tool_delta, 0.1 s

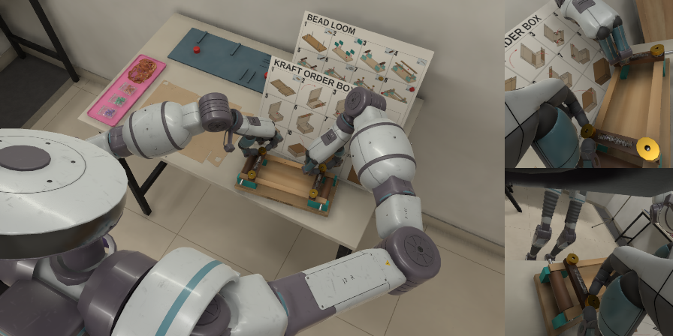R 154 1185 726, 0 100 1, -93 1 -36, 9, tips 24 37 133, 26 80 135, 9 54 90. L -27 1187 800, 1 100 0, -93 1 -37, 10, tips 24 -37 133, 26 -80 136, 9 -54 92. Base. Camera 2068, -4 85 53, 100 5 0

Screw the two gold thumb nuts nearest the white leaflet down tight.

R497500500500500516491t501507497i501495497m500500498 L501502500499499517490t501494497i501505497m500501497 B500500500
